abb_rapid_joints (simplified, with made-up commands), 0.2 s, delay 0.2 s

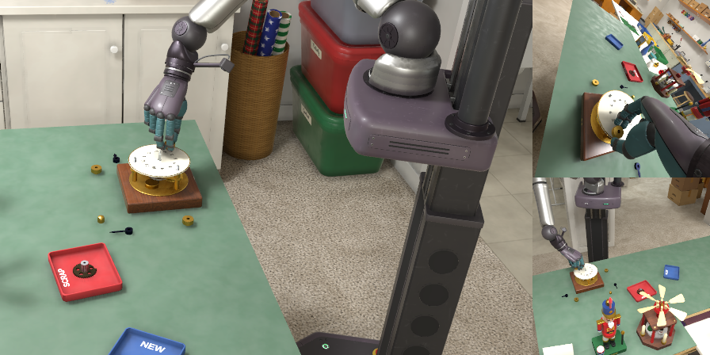R joints 49 70 39 91 -2 36 -105, 514 -59 98, 1 -1 -100, 22 98 -1, 22, tips 15 27 125, 24 64 126, 7 66 126, -10 40 66, -21 40 59. Torso joints 847. Base. Camera 260 1416 977, 2 -84 -54, -99 -9 11
MoveAbsJ [48.9,69.7,39.0,90.7,-2.1,36.4,-105.2], v10, fine, tool0;
g_MoveTo 22.2;
Set_thumb [14.9,27.4,124.9];
Set_index [24.1,63.7,125.6];
Set_middle [6.7,65.5,125.7];
Set_ring [-10.2,40.3,65.6];
Set_little [-21.4,39.6,59.0];
Set_torso [847.0];
Set_base [0.0,0.0,0.0];

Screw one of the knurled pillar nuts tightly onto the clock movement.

MoveAbsJ [47.1,71.6,39.5,85.4,-5.5,45.8,-109.9], v150, fine, tool0;
g_MoveTo 1.6;
Set_thumb [15.0,34.2,123.9];
Set_index [23.7,59.1,125.8];
Set_middle [6.4,59.6,124.8];
Set_ring [-10.4,40.5,65.2];
Set_little [-21.0,39.6,58.9];
